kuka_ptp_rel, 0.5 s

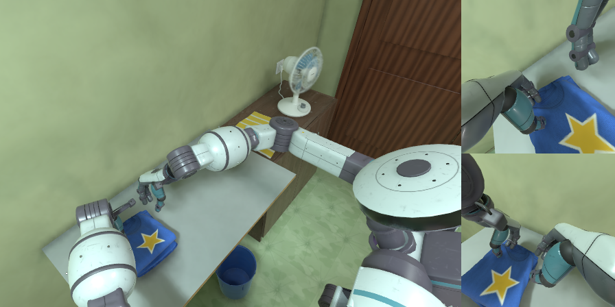R joints 120 15 -75 91 53 -83 82, 826 177 171, 1 26 -97, 100 -7 -1, 38, tips 21 29 153, 30 87 155, 6 87 154. L joints 131 49 -98 80 91 -62 20, 884 301 81, -21 -4 -98, -95 24 20, 37, tips 21 -29 153, 30 -87 154, 6 -88 154. Torso joints 326. Camera 267 518 970, 40 -61 -69, -84 -54 0

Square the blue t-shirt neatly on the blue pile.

L: PTP_REL {A1 -0.20, A2 0.00, A3 0.01, A4 0.00, A5 -0.11, A6 0.17, A7 0.02}
L: GRIP(37.6)
